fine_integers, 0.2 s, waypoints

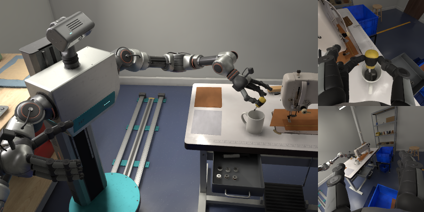R 536 -399 638, 57 82 -7, 81 -58 -12, 126, tips 0 -75 145, 23 74 147, 0 74 147, -23 74 147. L 697 486 287, 85 -7 -52, -10 -99 -3, 28, tips 0 24 144, 23 -78 145, 0 -21 146, -23 -79 145. Base. Camera 1039 -681 1115, -51 63 -59, 81 58 -8
53575,-39850,63796,-17312,-7673,-15140,12610,0,-7530,14509,2303,7365,14673,0,7365,14673,-2303,7365,14673,69726,48640,28663,27113,-1542,15318,2784,0,2422,14440,2303,-7771,14495,0,-2132,14612,-2303,-7858,14462,0,0,0

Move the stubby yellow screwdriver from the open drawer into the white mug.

53558,-39881,63789,-17311,-7672,-15142,12610,0,-7528,14510,2303,7360,14675,0,7360,14675,-2303,7360,14675,69699,48569,28708,27135,-1542,15324,1328,0,756,13858,2303,-7825,14521,0,357,13612,-2303,-7822,14478,-2,2,0
